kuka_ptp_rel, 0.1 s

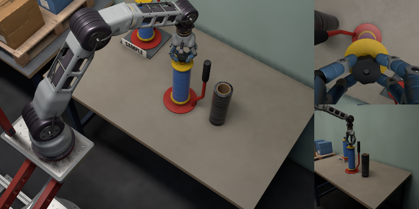R joints 23 31 83 0 66 -141, 847 -238 1072, 1 0 -100, -48 88 0, 28, tips 19 -22 146, 18 22 146, -18 22 146, -18 -23 147. Torso joints 415. Camera -79 -814 2403, 43 33 -84, 59 -81 -2

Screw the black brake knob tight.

PTP_REL {A1 -0.02, A2 -0.02, A3 0.00, A4 -0.06, A5 0.02, A6 8.17}
GRIP(9.4)
SET_thumb({thumb_x 0.0, thumb_y 2.7, thumb_z -1.8})
SET_index({index_x 0.0, index_y -3.5, index_z -2.4})
SET_middle({middle_x 0.0, middle_y -4.1, middle_z -2.4})
SET_ring({ring_x 0.0, ring_y 3.5, ring_z -2.5})
